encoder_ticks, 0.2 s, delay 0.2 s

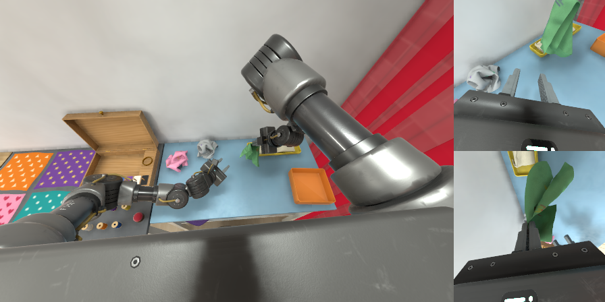R joints 97 -24 141 111 65 -40 -96, 533 -178 249, 46 37 -81, -87 1 -50, 2. L joints 42 22 -106 101 34 -45 28, 476 -21 171, 69 -52 -50, -70 -65 -29, 39. Torso joints 916. Base. Head -5 57. Camera 120 -6 838, 54 -5 -84, -9 -100 0
3152,1779,3647,3316,2784,1592,959,2,2524,2298,842,3200,2430,1539,2370,39,916,0,0,2048,1992,2697

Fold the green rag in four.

3152,1779,3648,3316,2784,1592,959,4,2508,2236,804,3119,2530,1670,2295,39,916,0,0,2048,1994,2697
